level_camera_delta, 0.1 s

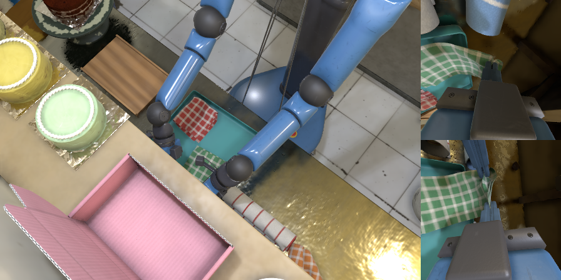R -186 1145 269, 12 67 -73, -48 -61 -63, 3. L -114 1158 209, -65 73 -22, -47 -61 -64, 2. Base. Camera 2078, -5 94 33, 100 5 0

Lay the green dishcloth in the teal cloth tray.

R500500510501496500497 L502500511502498498501 B500500500
